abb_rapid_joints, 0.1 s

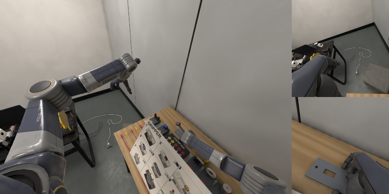R joints 23 53 -96 51 16 -51 115, 639 -170 4, 22 22 -95, 70 -71 0, 37, tips 15 11 112, 15 82 114, 6 44 75, -10 40 67, -21 39 60. L joints 33 99 -84 67 60 -98 101, 636 285 384, 13 -8 -99, -36 -93 3, 96, tips 15 12 123, 21 -106 124, 4 -106 125, -13 -107 122, -28 -104 102. Torso joints 700. Base. Camera 119 20 755, 77 18 -61, 22 -98 0
T_ROB_R: MoveAbsJ [23.0,52.8,-95.8,51.3,15.8,-51.3,114.6], vmax, fine, tool0;
T_ROB_R: g_MoveTo 36.9;
T_ROB_R: Set_thumb [15.4,11.1,112.2];
T_ROB_R: Set_index [15.0,82.4,113.5];
T_ROB_R: Set_middle [6.1,43.6,74.6];
T_ROB_R: Set_ring [-9.6,40.1,66.5];
T_ROB_R: Set_little [-21.3,39.0,60.0];
T_ROB_L: MoveAbsJ [32.9,99.2,-84.3,67.0,59.6,-98.0,101.4], vmax, fine, tool0;
T_ROB_L: g_MoveTo 96.0;
T_ROB_L: Set_thumb [15.0,12.0,123.1];
T_ROB_L: Set_index [21.1,-105.7,124.2];
T_ROB_L: Set_middle [4.0,-106.2,125.3];
T_ROB_L: Set_ring [-12.6,-106.9,121.5];
T_ROB_L: Set_little [-28.1,-104.4,102.2];
Set_torso [700.4];
Set_base [0.0,0.0,0.0];

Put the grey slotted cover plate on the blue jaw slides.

T_ROB_R: MoveAbsJ [22.7,52.6,-95.9,50.6,15.5,-51.0,114.9], vmax, fine, tool0;
T_ROB_R: g_MoveTo 29.5;
T_ROB_R: Set_thumb [15.9,15.7,107.9];
T_ROB_R: Set_index [16.1,77.1,107.6];
T_ROB_R: Set_middle [6.1,43.6,74.7];
T_ROB_R: Set_ring [-9.7,40.0,65.8];
T_ROB_R: Set_little [-20.7,39.0,59.6];
Set_base [0.1,0.1,0.0];
